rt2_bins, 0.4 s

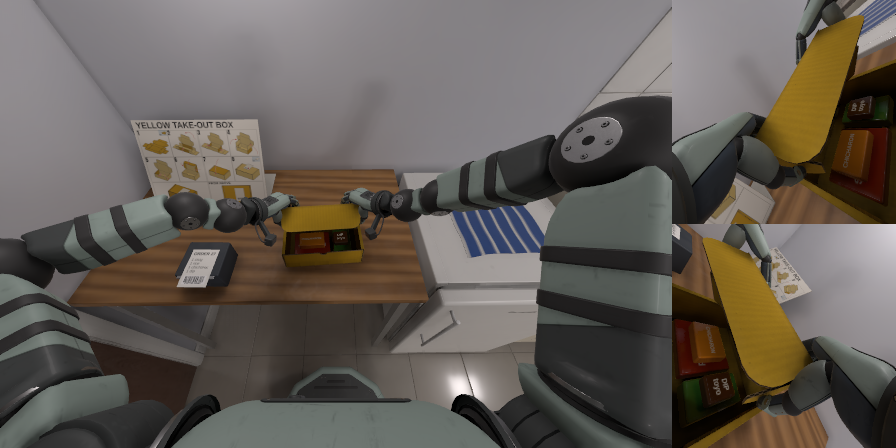R 556 -46 146, 21 21 -96, 74 61 30, 52, tips 12 7 104, 18 73 105, 3 70 105, -10 68 102. L 541 133 147, 24 -17 -96, -82 49 -29, 43, tips 11 -15 104, 16 -74 105, 3 -69 105, -10 -67 102. Base. Head 0 52. Camera 129 1 635, 62 0 -78, 0 -100 0

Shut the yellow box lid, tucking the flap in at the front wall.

0 121 124 117 134 123 126 81 127 120 128 128 133 128 128 130 128 128 131 128 119 128 108 124 121 130 84 128 134 128 129 124 128 128 124 128 128 123 128 128 128 128 128 128
